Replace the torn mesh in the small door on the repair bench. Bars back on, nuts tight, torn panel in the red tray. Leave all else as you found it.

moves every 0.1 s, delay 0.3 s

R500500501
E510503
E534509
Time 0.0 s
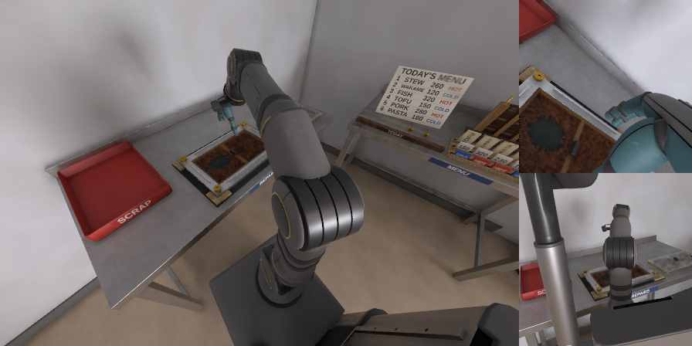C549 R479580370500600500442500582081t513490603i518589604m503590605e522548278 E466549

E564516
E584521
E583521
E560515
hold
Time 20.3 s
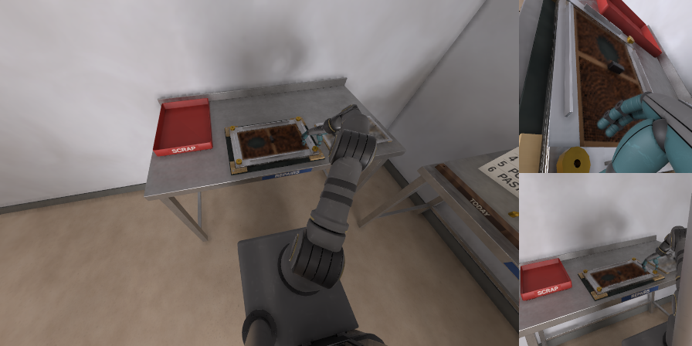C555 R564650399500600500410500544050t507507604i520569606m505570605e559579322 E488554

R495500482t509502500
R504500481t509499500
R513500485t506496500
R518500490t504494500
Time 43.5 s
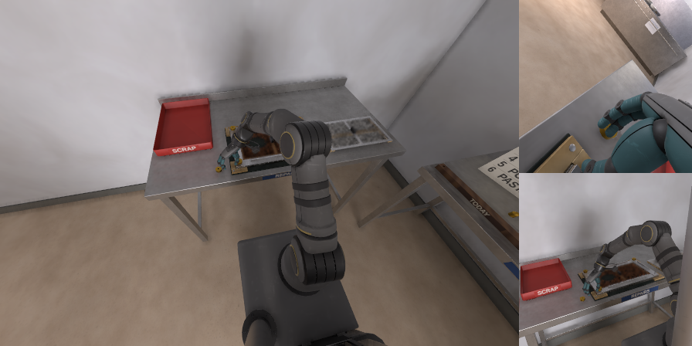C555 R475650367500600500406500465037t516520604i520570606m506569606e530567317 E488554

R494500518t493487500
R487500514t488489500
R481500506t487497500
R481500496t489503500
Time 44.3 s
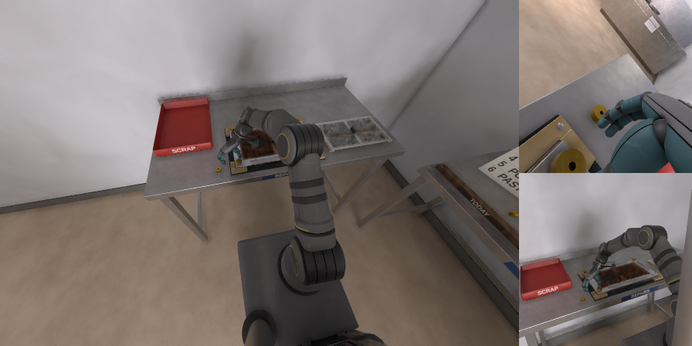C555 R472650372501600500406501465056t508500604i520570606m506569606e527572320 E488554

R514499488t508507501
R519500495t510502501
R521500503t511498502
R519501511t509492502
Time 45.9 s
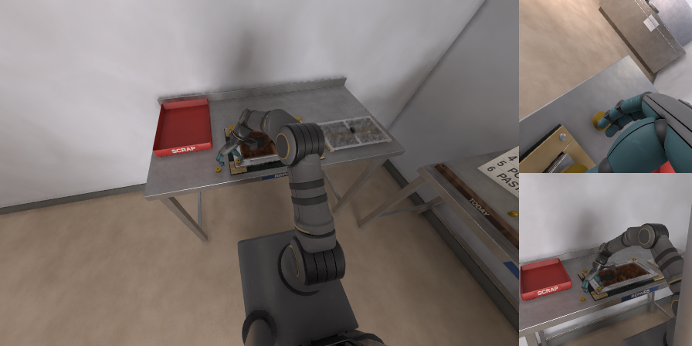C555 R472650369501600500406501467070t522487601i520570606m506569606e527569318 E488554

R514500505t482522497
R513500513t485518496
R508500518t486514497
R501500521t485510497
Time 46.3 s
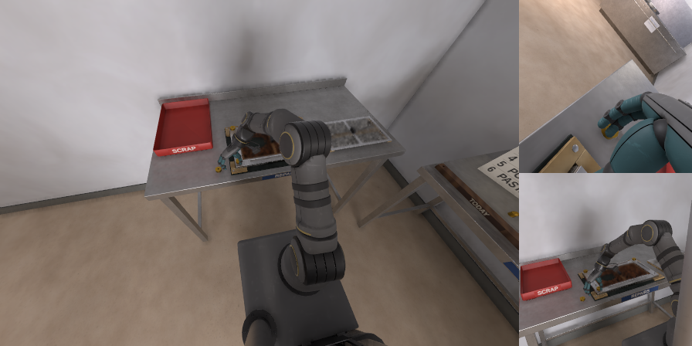C555 R476650367501600500406500467052t513505604i520570606m506569606e529567317 E488554

R493500521
R485500518t481507498
R478500507
R481499497t501502501
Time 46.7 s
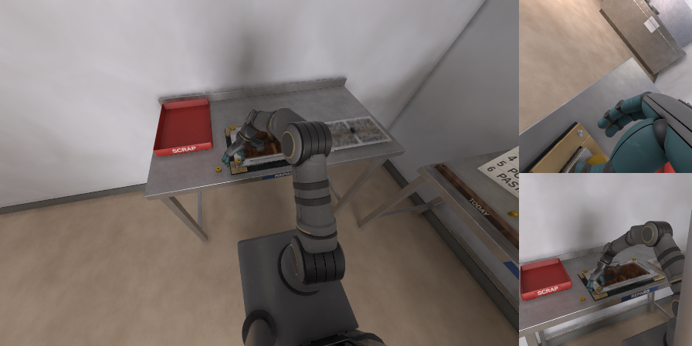C555 R478650372501600500406501467049t511508603i520570606m506569606e529569319 E488554

R485499490t511494503
R491499486t514492503
R498499483t511493502
R507499485
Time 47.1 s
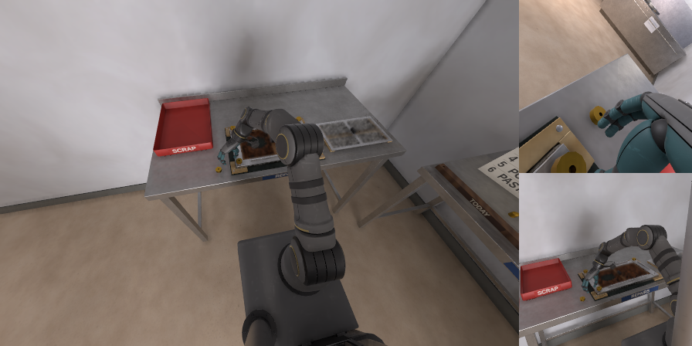C555 R472650372501600500406500466041t501516603i520570606m506569606e527572320 E488554

R514500488t504496501
R519500495t504495500
R521500503
R519500510t503491500
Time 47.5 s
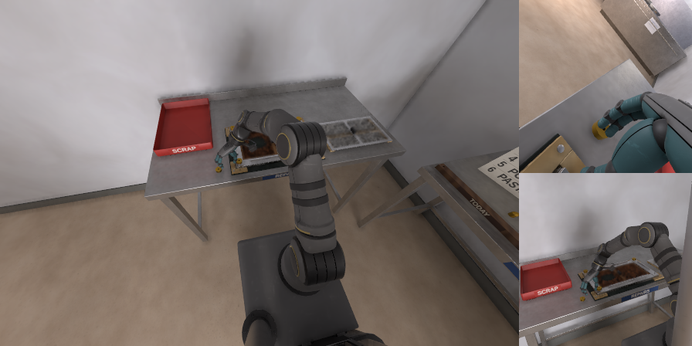C555 R472649367500600500406500465043t510514604i520570606m506569606e528568317 E488554

R514501517t500489500
R508501517t496489500
R504501513t494491500
Rt492495500
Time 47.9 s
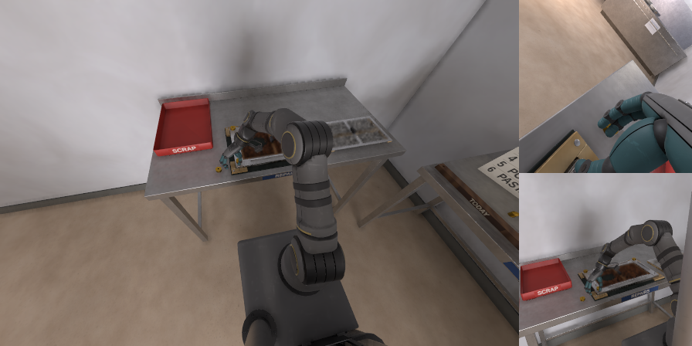C555 R477649368500600500406500465045t519512604i520570606m506569606e530568317 E488554

Rt493500500
Rt497504500
Rt500506500
R500499501
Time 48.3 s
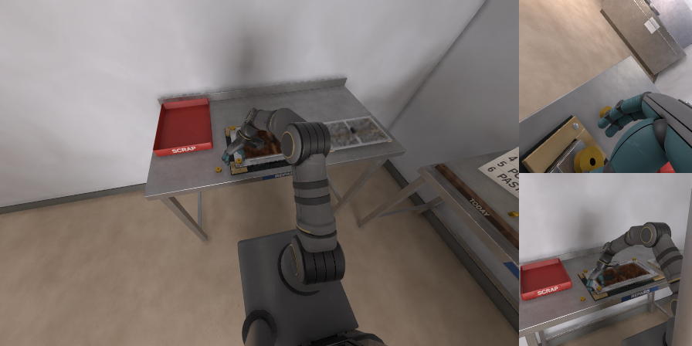C555 R478650371500600500406500466054t512503604i520570606m506569606e530569319 E488554

R495499504t501505500
R490499507t501506500
R484499506
R481499502t500508500
R481500493t500509500
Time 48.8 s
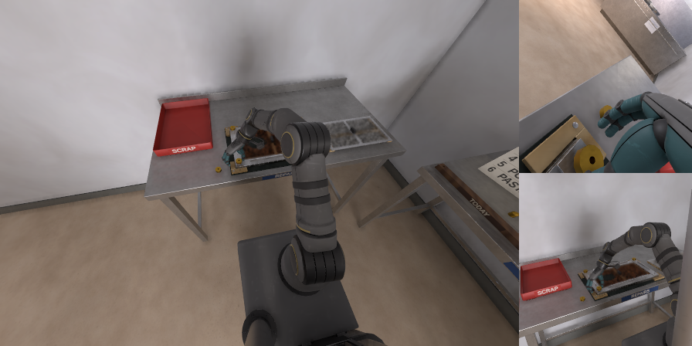C555 R477650372500600500406500466052t513505604i520570606m506569606e529570320 E488554

R484499487t502511500
R492499482t504511500
R500499481t506508500
R510500484t506504500
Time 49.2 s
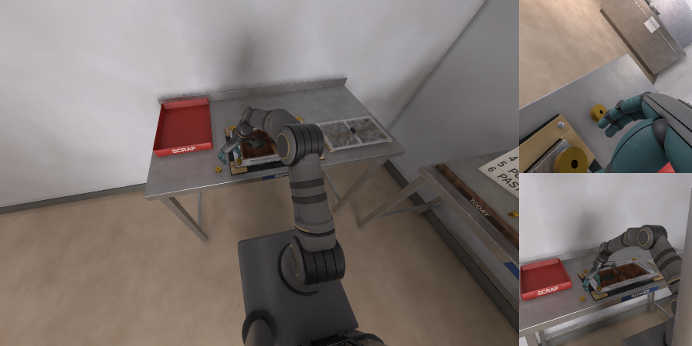C555 R472650372500600500406500465051t509506604i520570606m506569606e527571320 E488554

R515500490t502498501
R518500498t500494501
R520500506t499493501
R524500515t498491500
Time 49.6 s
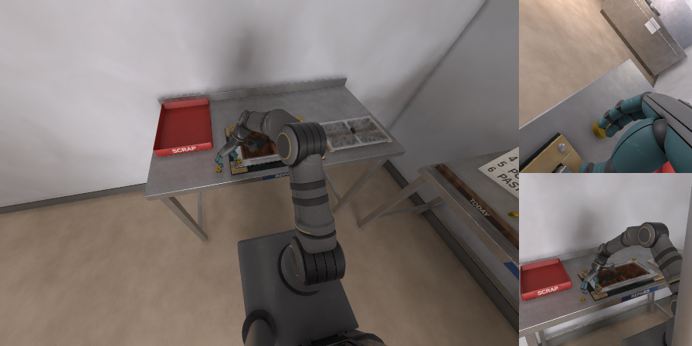C555 R472650367500600500406500465041t514516604i520570606m506569606e529568317 E488554

R526500522t497489500
R521501519t494489499
Rt494492499
Rt498500500
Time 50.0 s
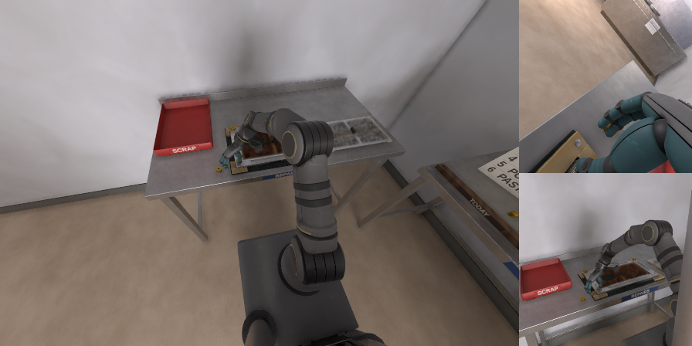C555 R478650369500600500406500466043t518514605i520570606m506569606e531568318 E488554

Rt500503500
hold
hold
R500499501500507500500t501505500i500495500m500495500
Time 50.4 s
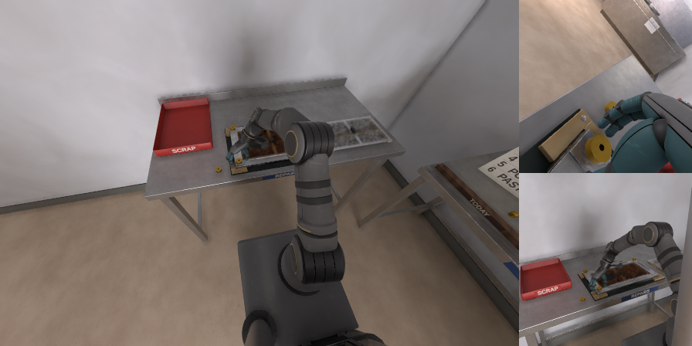C555 R482650372500600500406500466051t512506604i520570606m506569606e532569319 E488554

R500499501500512500500t501506500
R501499501500512500500i500495500m500495500
Rt500505500i500495500m500494500
R501500500500503500500t500504500i500494500m500494500
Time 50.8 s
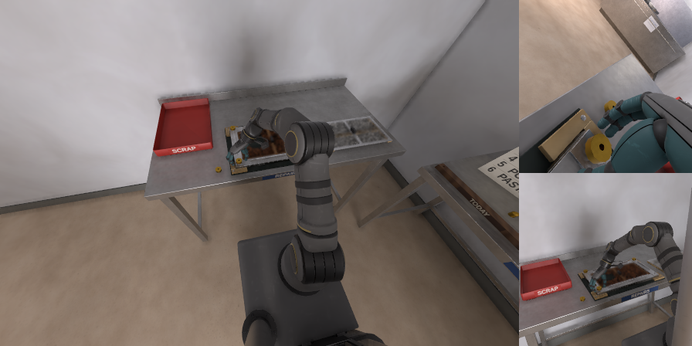C555 R482650372500600500404500471042t513511604i520566606m506566606e532568318 E488554

R500500500t500504500i500494500m500494500
Rt500504500i500494500m500494500
Rt500504500i500494500m500494500
Rt500504500i500494500m500497500
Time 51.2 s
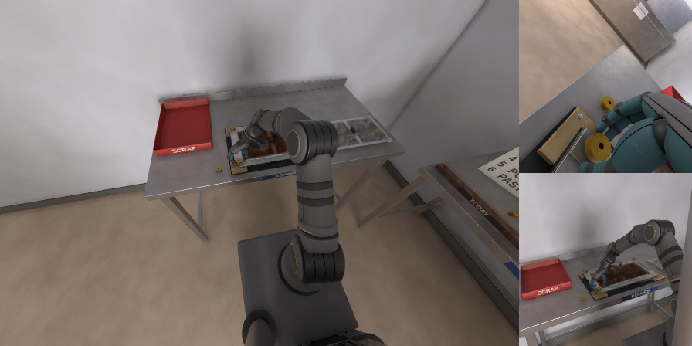C555 R482650372500600500403500477031t513516604i520560606m506559606e533567317 E488554

Rt500504500i500494500m500500499
Rt500504500i500499499
Rt499500500i500497499m500498499
Rt500504499i499495499m500495499
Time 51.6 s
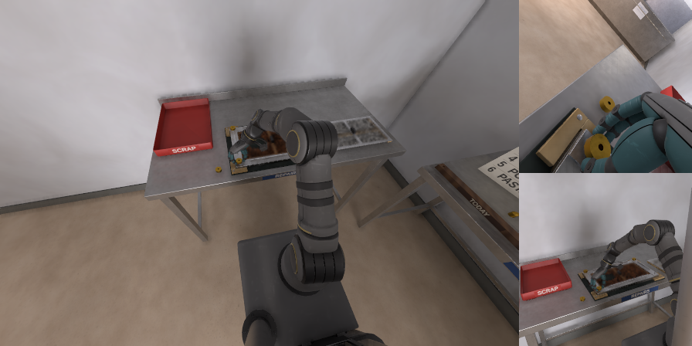C555 R482650372500600500403500477023t513520604i520555606m506557606e533567317 E488554

R501499500500496500500t500508498i499492498m500493498
R501499500500477500500t501512497i499491498m499492498
R501499501500459500500
R501498501500460500500
R502496501500475500500t500509498i498494498m500495498
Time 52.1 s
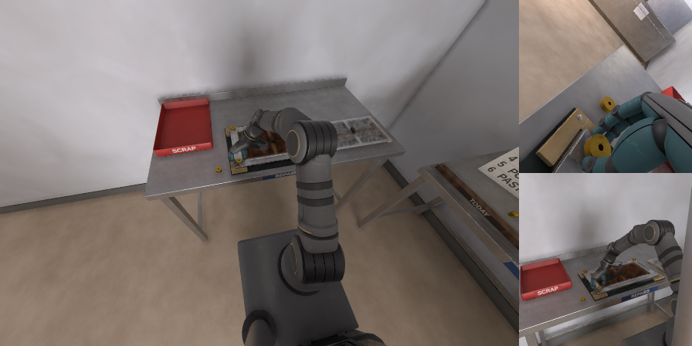C555 R482650372500600500404500472020t513522604i520554606m506555605e532568318 E488554

Rt500510498i498493498
Rt499511497m500494497
hold
hold
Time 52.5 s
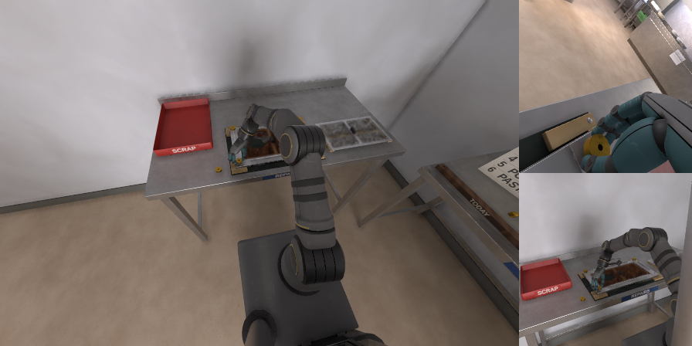C555 R482650372501600500420500440020t514522604i520554606m505555606e530575323 E488554

R501498501t500505499i499496499m500497499
R501500501500503500500t501500500i500499500m500500501
R501500500500516500500t500499500i500501500m500501500
R501500500500529500500t500498500i500501500m500501500e505478484
R501500500500529500500t500498500i500502500m500502500
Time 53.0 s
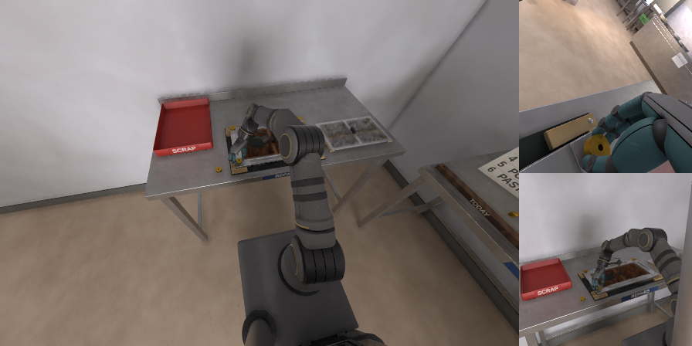C555 R482650372501600500420500440021t514522604i520554606m505556606e530576323 E488554

Rt500497500i500503500m500502500
Rt500492500i500511499m500509499
Rt499488500i499514499m500513499
Rt499491500i500511499m500510499
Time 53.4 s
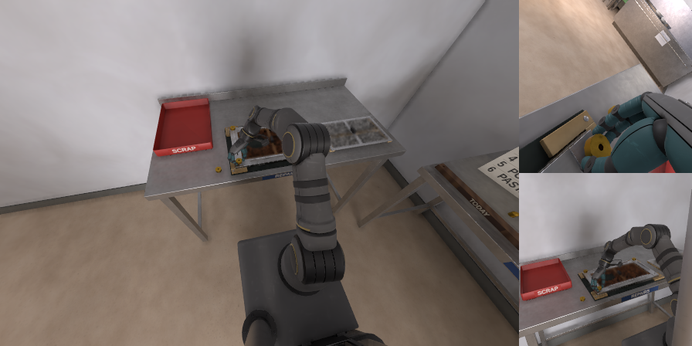C555 R482650372501600500407500462025t514520604i520557606m505558606e531570319 E488554

hold
Ri500501500
R499499500
R492499500
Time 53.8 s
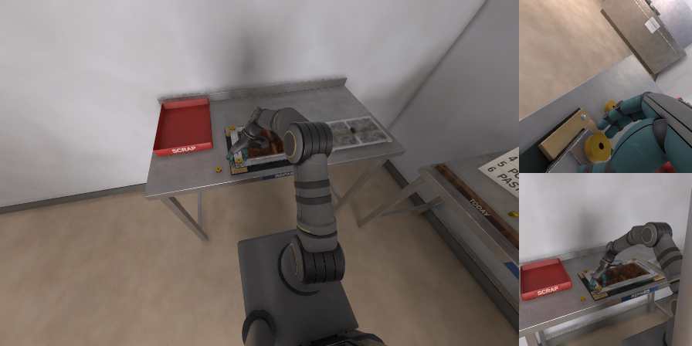C555 R482650373501600500406500466047t513510604i520569605m505570605e531569319 E488554

R484499500
R479499502
R478500504
R479499502
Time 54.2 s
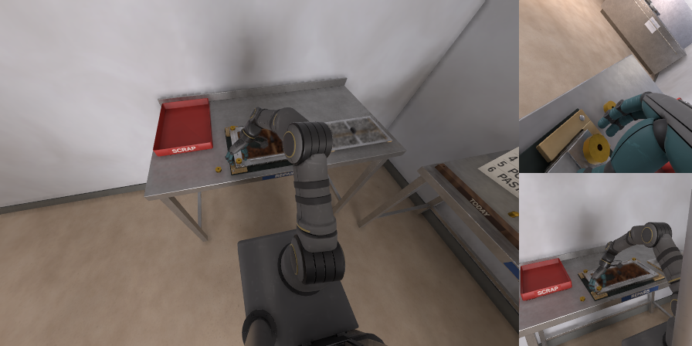C555 R480650373501600500406500466048t513509604i520570605m505570605e530570319 E488554

R480500498t499504500
R484499491t501505500
R489500485t503505500
R496499483t504504500
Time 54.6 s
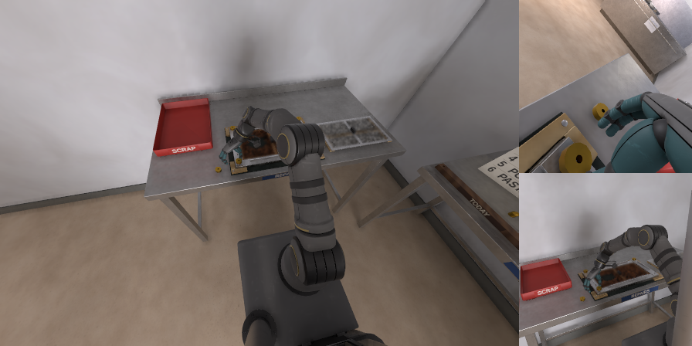C555 R473650373501600500406501465052t510506604i520570605m505570605e527572320 E488554

R504500482t505502500
R512500487t504500501
R517499492t503499501
R518499500t501497501
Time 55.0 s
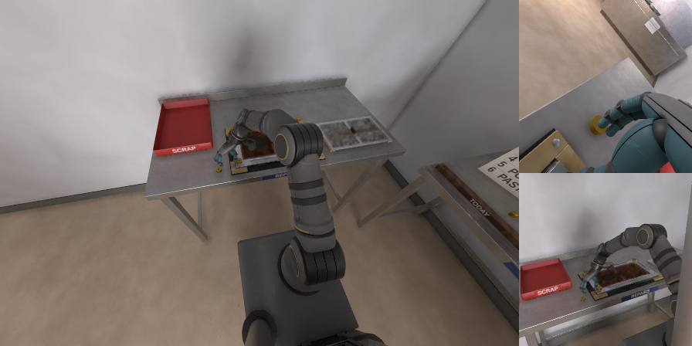C555 R471650368501600500406501465045t512512604i520570605m505570605e527569318 E488554

R519500507
R522500515t498495500
R524500521t496495500
R519500518t494496499
